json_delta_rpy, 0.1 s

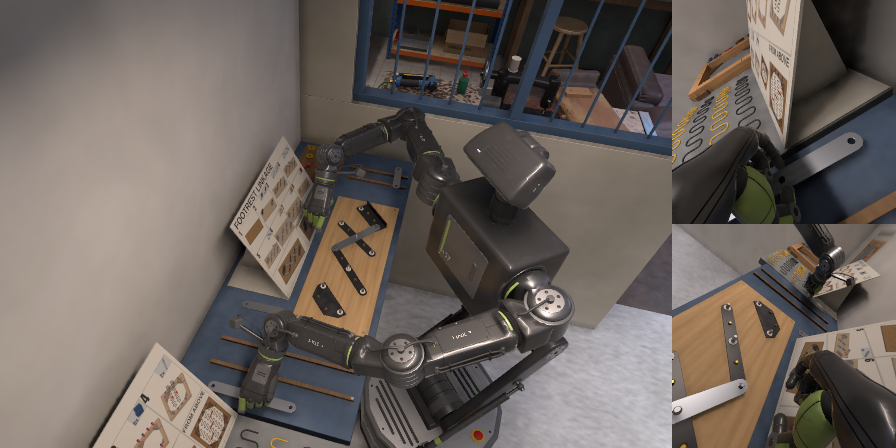R 299 -397 889, -1 1 -100, 64 77 0, 19, tips 16 23 106, 17 71 108, 7 44 74, -10 41 66, -22 39 60. L 653 20 810, 14 -11 -99, -62 -78 0, 11, tips 17 -28 107, 18 -64 108, 6 -43 69, -10 -40 61, -21 -40 55. Base. Camera 699 557 1950, -30 -64 -71, -92 38 4

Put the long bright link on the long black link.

{"left": {"position": {"x": -4.2, "y": -3.1, "z": 15.5}, "rotation": {"roll": -0.1, "pitch": -0.1, "yaw": -2.0}, "grip": 0.00}}
